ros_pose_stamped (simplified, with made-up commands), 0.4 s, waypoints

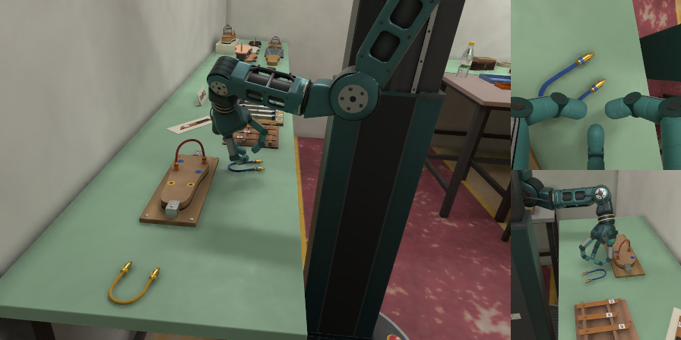R -100 -308 50, -16 43 -89, 70 68 20, 23, tips 0 -20 137, 17 10 137, -17 10 136. Base. Camera 757 -250 458, -89 -4 -46, -8 100 6
pose: {position: {x: -0.0995, y: -0.3085, z: 0.0496}, orientation: {x: -0.358, y: -0.903, z: -0.175, w: 0.159}}
gripper: {position: 0.0227}
thumb: {thumb_x: 0.0000, thumb_y: -0.0196, thumb_z: 0.1366}
index: {index_x: 0.0172, index_y: 0.0099, index_z: 0.1369}
middle: {middle_x: -0.0169, middle_y: 0.0098, middle_z: 0.1364}
base: {forward: 0.0000, left: 0.0000, turn_left: 0.000}

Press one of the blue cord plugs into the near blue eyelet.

pose: {position: {x: -0.1165, y: -0.2852, z: 0.0312}, orientation: {x: -0.347, y: -0.895, z: -0.217, w: 0.175}}
thumb: {thumb_x: 0.0000, thumb_y: -0.0202, thumb_z: 0.1366}
index: {index_x: 0.0174, index_y: 0.0104, index_z: 0.1364}
middle: {middle_x: -0.0167, middle_y: 0.0101, middle_z: 0.1366}
